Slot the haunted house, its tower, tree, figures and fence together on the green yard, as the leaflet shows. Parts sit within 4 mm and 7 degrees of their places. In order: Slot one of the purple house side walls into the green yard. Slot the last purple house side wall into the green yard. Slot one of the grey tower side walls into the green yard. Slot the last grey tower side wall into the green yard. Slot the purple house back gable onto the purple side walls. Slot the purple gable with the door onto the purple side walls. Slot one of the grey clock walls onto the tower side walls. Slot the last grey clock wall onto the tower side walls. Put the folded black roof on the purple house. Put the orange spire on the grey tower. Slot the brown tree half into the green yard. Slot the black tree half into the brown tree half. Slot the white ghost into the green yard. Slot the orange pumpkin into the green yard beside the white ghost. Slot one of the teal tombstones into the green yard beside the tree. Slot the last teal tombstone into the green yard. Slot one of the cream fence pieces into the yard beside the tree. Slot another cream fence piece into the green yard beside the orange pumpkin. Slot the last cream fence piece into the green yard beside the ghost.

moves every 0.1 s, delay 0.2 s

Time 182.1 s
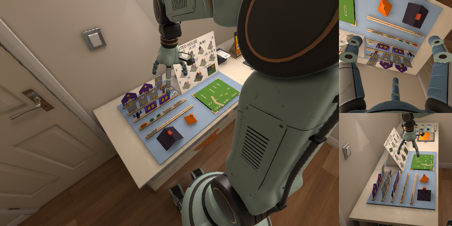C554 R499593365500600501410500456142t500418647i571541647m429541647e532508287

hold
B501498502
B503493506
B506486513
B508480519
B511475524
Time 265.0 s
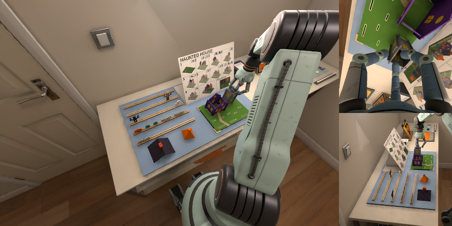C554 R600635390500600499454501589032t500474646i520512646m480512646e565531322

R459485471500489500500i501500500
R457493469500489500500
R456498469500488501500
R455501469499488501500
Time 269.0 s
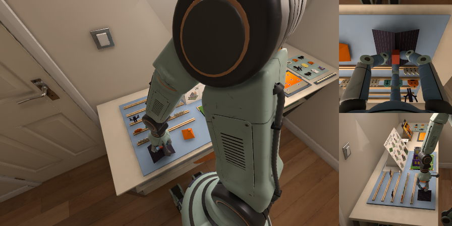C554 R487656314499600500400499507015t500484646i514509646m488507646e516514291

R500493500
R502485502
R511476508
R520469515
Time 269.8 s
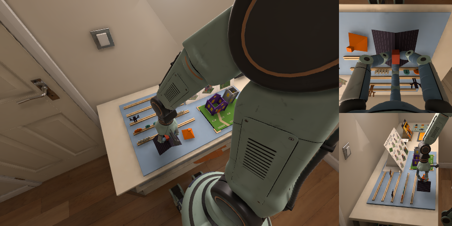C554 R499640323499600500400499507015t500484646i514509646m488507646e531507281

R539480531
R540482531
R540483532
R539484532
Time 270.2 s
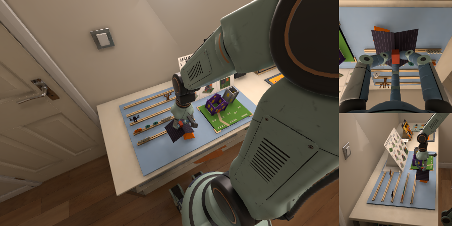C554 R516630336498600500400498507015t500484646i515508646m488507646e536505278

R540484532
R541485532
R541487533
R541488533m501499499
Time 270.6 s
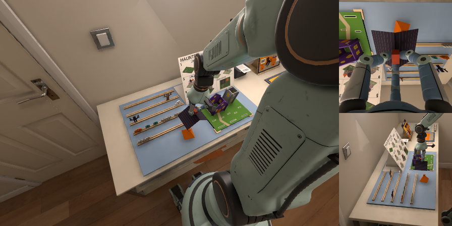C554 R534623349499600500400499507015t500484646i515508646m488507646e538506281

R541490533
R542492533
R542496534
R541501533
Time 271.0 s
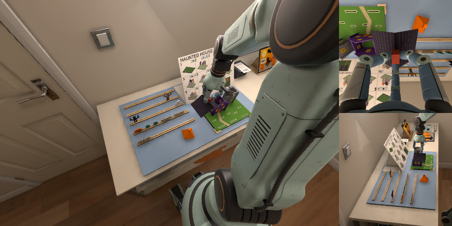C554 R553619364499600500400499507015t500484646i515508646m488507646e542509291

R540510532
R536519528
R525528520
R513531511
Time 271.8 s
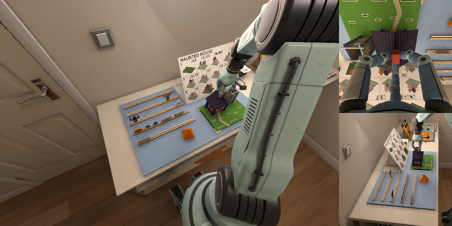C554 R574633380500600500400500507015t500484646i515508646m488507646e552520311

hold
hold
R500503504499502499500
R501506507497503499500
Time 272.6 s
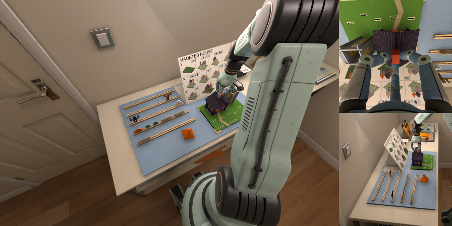C554 R574637382501600498400501510016t500484646i514509646m487507646e552523315

R500502500
hold
hold
hold
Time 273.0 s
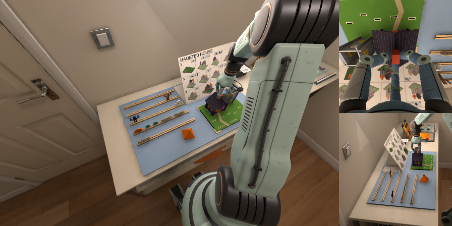C554 R574637382501600498400501510016t500484646i514509646m487507646e552523316

Rt500502499i499498499
R500499500t500501500i499500500m501500500
Rt500498500i502501500m498501500
Rt500496500i504502500m496502500
Rt500493500i506503500m494504500
R500498500i504502500m495503500
R500488500t500497500i502500500
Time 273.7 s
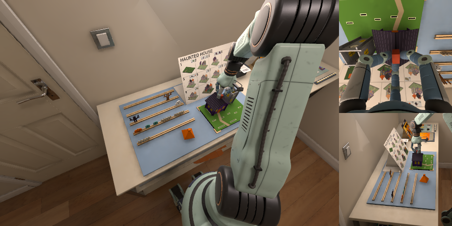C554 R574637382501600498400501510022t500481647i517510646m485508646e552523316

R498478499m498501501
R490470491500503500500
R481468482500506500500
R472481473500508500500
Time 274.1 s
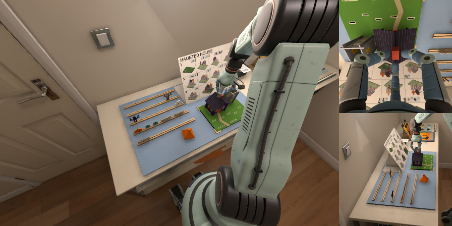C554 R574631381501600498401501510030t500477647i520511646m481511646e551519311

R465499466500510501500
R463511465500511501500
R465516466500511500500
R466520466500511500500
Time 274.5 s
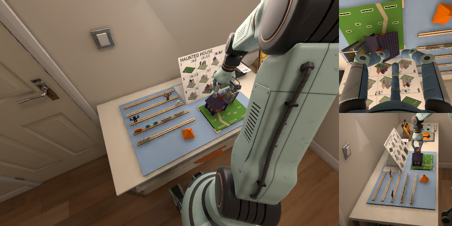C554 R560625369500600499403500523030t500477647i520511646m480511647e544512299

R466522466500511501500
R466523466500510501500
R467523466500510500500
R467524467501510500500
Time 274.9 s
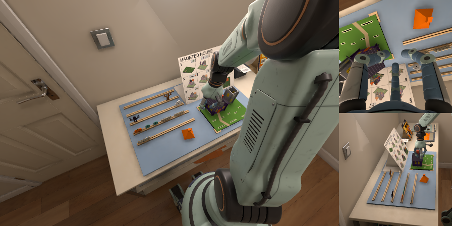C554 R545634355500600500408500539030t500477647i520511646m480511647e540510293

R468524469501510501500
R473523473500509501500
R478520478500507500500
R488516488
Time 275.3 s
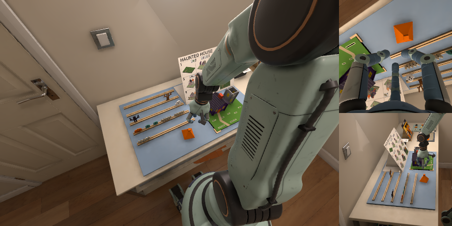C554 R530645341500600501415499553030t500477647i520511646m480511647e535510292

R496513496500501501500
hold
hold
R500500500
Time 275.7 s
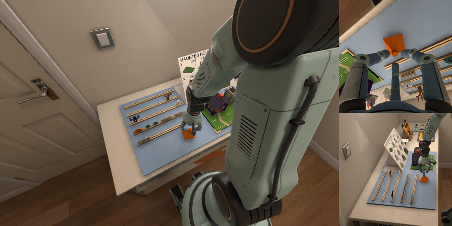C554 R526651336500600501418499557030t500477647i520511646m480511647e533511295

hold
R500501500t500505500i496498501m505497500
R501507500500499500500
R501512500500498499500t500505500i496498500m505497500
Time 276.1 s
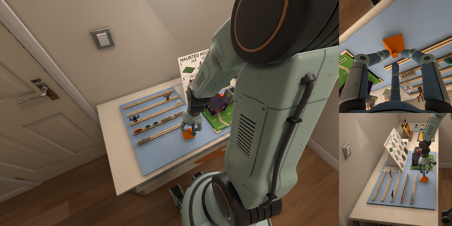C554 R526651336499600501418499557030t500477647i520511646m480511647e533511296

R500512500t500505500i494497500m506497500
R500509500t500505500m505497500
Rt500505500i495497500m506497500
R500501500t500501500i499499499m504498499
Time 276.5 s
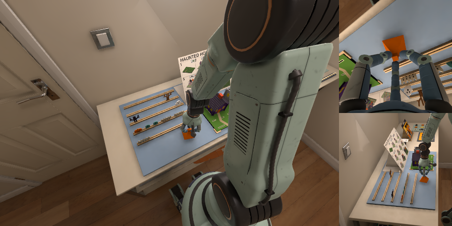C554 R526656336500600501416500555016t500484647i515508647m487507647e532514300

Rt500503498i494497497m505497497
Rt500505497i492495495m507496495
Rt500504498i494496497m505497497
hold
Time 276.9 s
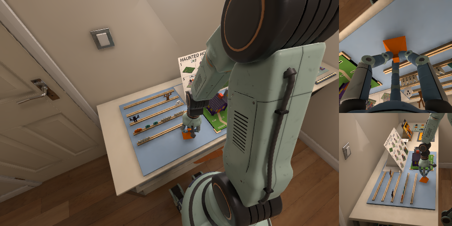C554 R526657336500600501417499555012t500486647i513508647m489506647e532514300

hold
R500499500
R500493500
R502485502
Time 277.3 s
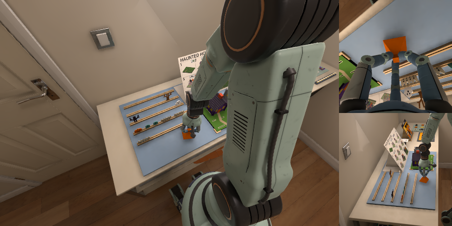C554 R526656336500600501417499555012t500486647i513507647m489506647e532514300

R509475508500499500500
R517467514500498500500
R525464520500498500500
R530467524499497500500t500504498i494496497
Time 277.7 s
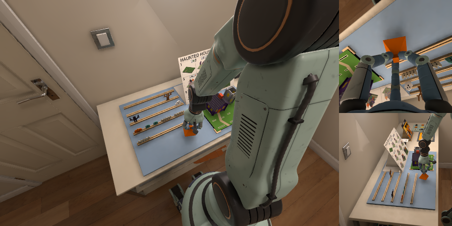C554 R530646339500600501416499554012t500486647i513507647m489506647e535510292

R533469528499496500500t500505498i493495497m506497497
R534471530500496500500i493495496m507497496
R535474530500497499500
R536476530500497499500t500506497
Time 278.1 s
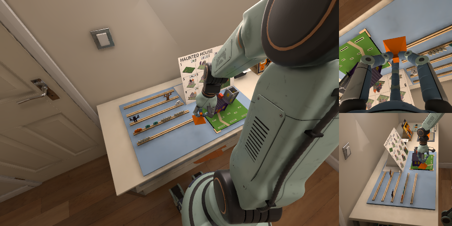C554 R544632351499600501413499549012t500486647i513507647m489506647e540508288

R536476530500496499500m506497497
R537477531500496499500
R537478531500497499500
R538479532501496500500
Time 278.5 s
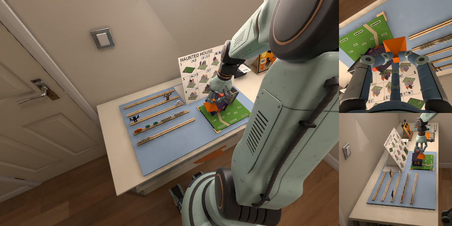C554 R560621364500600500411500545011t500486646i513507647m490506646e544510293

R538481532501496500500
R538483532500496499500
R539486532500496499500
R540491533501496499500
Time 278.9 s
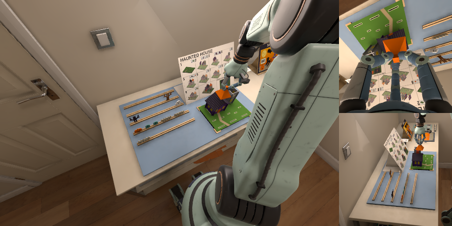C554 R577613377500600500408500539011t500486646i513507647m490506646e551514302

R539502533501497500500
R536514530500497500500
R525525521500497499500
R513530511
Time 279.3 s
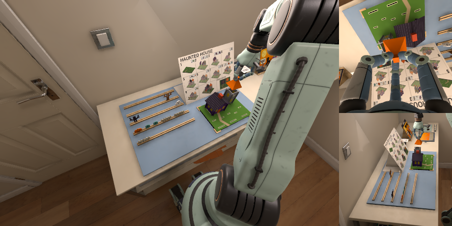C554 R594613391500600500406500534011t500486646i513507647m490506646e560524315

R504525504
R501516501t500505498i494495497m505497498
R499507500501500500500t500504498i495496497m503498498
hold
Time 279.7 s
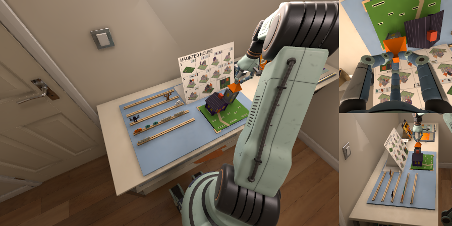C554 R598623394501600500406501533011t500486646i513507647m489506647e563529320

Ri495495497m504498498
R500500500
R501501501500499500500
R502504504499496500500
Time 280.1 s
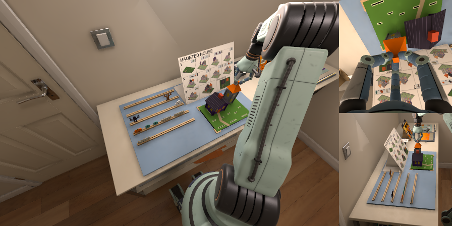C554 R598624394500600501406500533012t500486646i513507647m489506646e563529320

R503507506498492500500
R502508505498494500500
R501507502
R500506500t500505498
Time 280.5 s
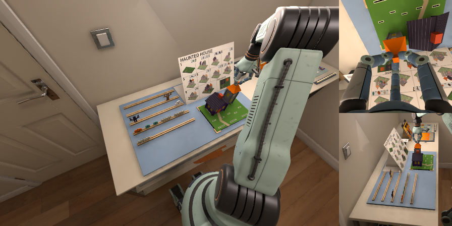C554 R599627395500600498403501525012t500486646i513507647m489506647e564532323

R500505500i494495497
R500503500
Rm505497498
hold
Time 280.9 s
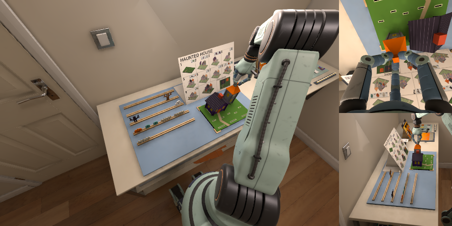C554 R599629396501600498403501525012t500486646i513507647m489506647e565533323

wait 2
Rt500503499i497497499m502499499
R500499500t500501500i499500500m500500499
Rt500498500i502501500m498501500
Rt500496500i504502500m496502500
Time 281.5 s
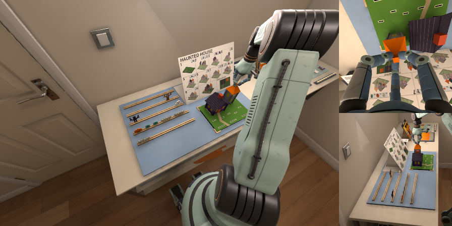C554 R599629396501600498403501525012t500485647i513507647m489506647e565533323

Rt500491499i507504499m491505500
R500498500t500493500
R499488500t500496500i503502500m495503500
R495477500500501500500
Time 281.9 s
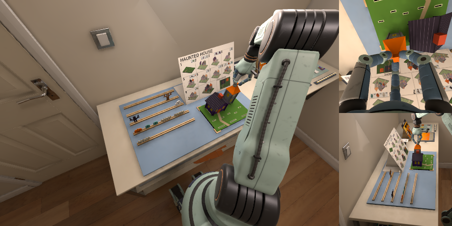C554 R599628396501600498403501525025t500479646i518510647m483509647e565533323

R480472501500505499500
R462474502500509500500
R450481502500512500500
R446489502500513500500
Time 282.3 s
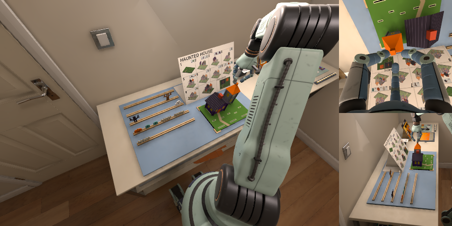C554 R593619396501600499405502530030t500477646i520511647m480511647e559528320

R446495502500513500500
R444497502500514501500
R445499501500514501500
R445500501501513500500
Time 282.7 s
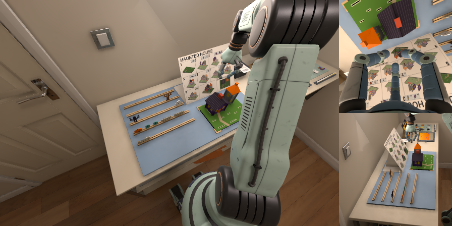C554 R569614397501600499412501548030t500477646i520511647m480511647e549524317

R444502502501513500500
R445504502500513501500
R445506502500514501500
R446508502500514501500
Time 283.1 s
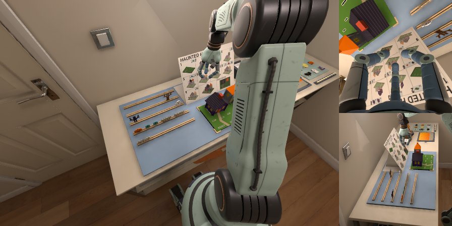C554 R545615398501600500424501565030t500477646i520511647m480511647e540524316

R446511502501513501500
R447515502501513500500
R449520502500512500500
R453526502500511501500
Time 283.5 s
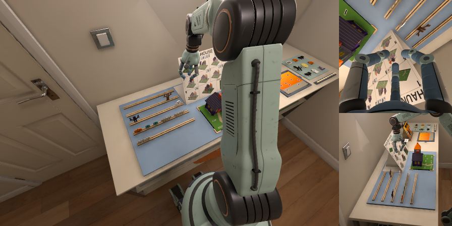C554 R521619400500600500439500579030t500477646i520511647m480511647e531527319

R460535501501510501500
R466541501501509501500
R478542501500506501500
R488538501
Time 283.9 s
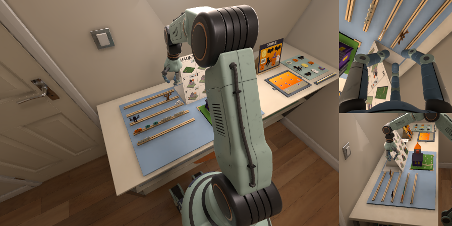C554 R501632400500600501453499588030t500477646i520511647m480511647e522535324

R496528500
R499517500501500500500
R500508500
hold
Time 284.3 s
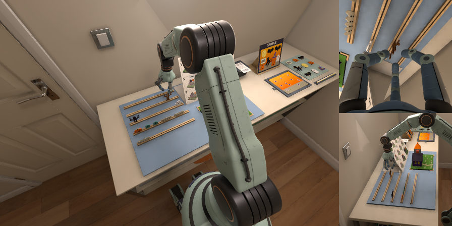C554 R496646401500600500456500590030t500477646i520511647m480511647e520541328

hold
hold
R501508501498500499500t500505500i495497500m505498500
R502516502496501498500
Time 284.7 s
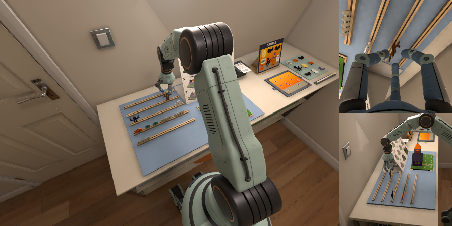C554 R496648401500600501456499590030t500477646i520511647m480511647e520541328

R501517502t500505500i495497500m505498500
R500512501t500505500i495497500m505497500
Rt500505500i495497500m504497500
Rt500505500i495497500m505497500
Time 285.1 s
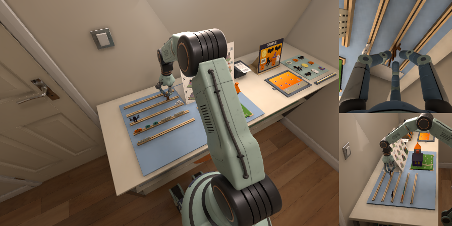C554 R497654401501600497457503590018t500483647i514508647m486509647e519546332

R500500500t500505500i495497500m505497500
Rt500505500i494497500m505497500
Rt500505500i494497499m505497499
Rt500505498i493495496m507496496
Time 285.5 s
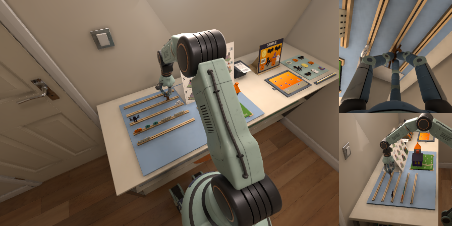C554 R497654401501600498457503590006t500489647i509505648m491506647e519546332

Rt500516490i481488485m519488485
R500499500t500525482i471481472m529482473
R500493500t500527480i469480470m531481470
R501484500i469481469
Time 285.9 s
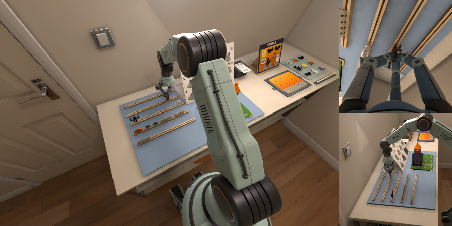C554 R497654401501600497457503590000t500491646i505504646m495504645e519546332

R503470500
R506458499t500526482
R514453497i469481470
R523454496
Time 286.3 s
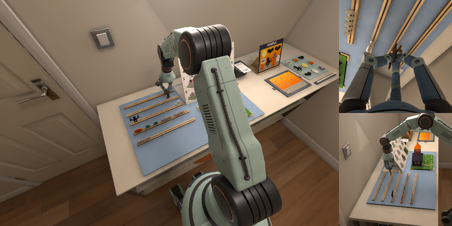C554 R498642401501600498457503590000t500492645i505504645m495504645e521540328

R532458495
R538463495
R544469494500500500500
R547475493
